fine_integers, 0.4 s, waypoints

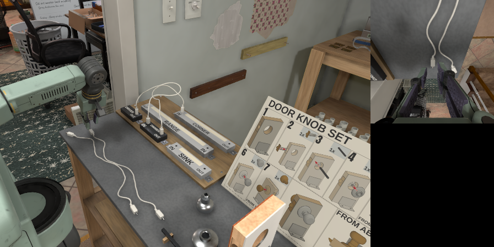R 530 475 65, 1 36 -93, -100 2 0, 24. Base. Camera 220 -404 659, 55 62 -56, 77 -64 4
53015,47463,6509,-19996,20399,3721,2410,0,0,0

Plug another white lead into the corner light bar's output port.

53116,47252,2694,-18060,18840,6084,2411,-4,6,0
